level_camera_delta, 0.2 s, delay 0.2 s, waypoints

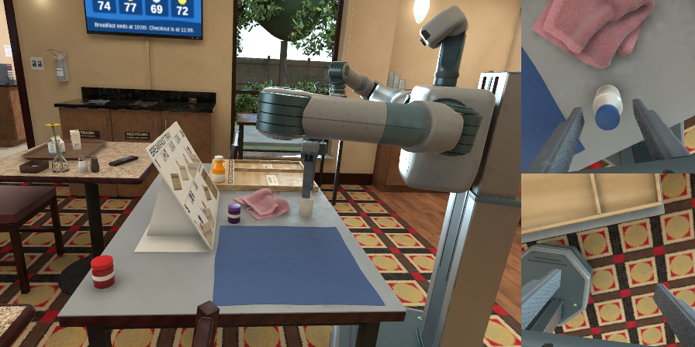R 327 246 1452, 0 100 0, 27 0 96, 128. L 169 363 1006, 0 100 0, 27 0 96, 68. Base. Camera 448, 1 30 95, 100 -5 0

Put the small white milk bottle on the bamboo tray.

R500500500500500500500 L500540500501500501500 B500500500
